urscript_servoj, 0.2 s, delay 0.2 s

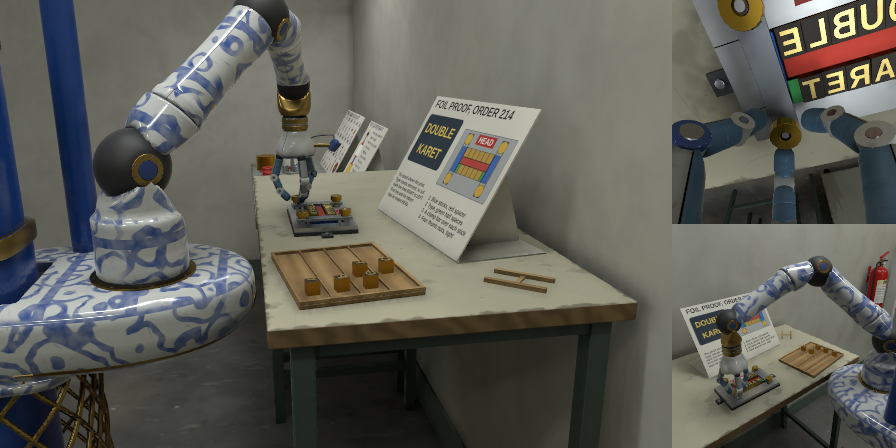R joints -32 45 41 85 -32 63 -144, 337 449 52, 0 -1 -100, -72 -69 0, 32, tips 0 -24 147, 21 12 146, -21 12 146. Torso joints 507. Base. Camera 236 -938 359, 13 96 -26, 99 -14 -2
servoj([-0.5666, 0.7826, 0.7122, 1.4767, -0.5505, 1.0941, -2.5164])
rq_move(198)
set_thumb([0.000, -0.024, 0.147])
set_index([0.021, 0.012, 0.146])
set_middle([-0.021, 0.012, 0.146])
set_torso([0.507])
set_base([0.000, 0.000, 0.0000])

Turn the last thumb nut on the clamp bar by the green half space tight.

servoj([-0.5922, 0.7690, 0.6682, 1.4749, -0.5132, 1.0841, -2.3351])
rq_move(223)
set_thumb([0.000, -0.014, 0.147])
set_index([0.015, 0.009, 0.146])
set_middle([-0.015, 0.008, 0.146])
set_base([0.000, 0.000, 0.0004])
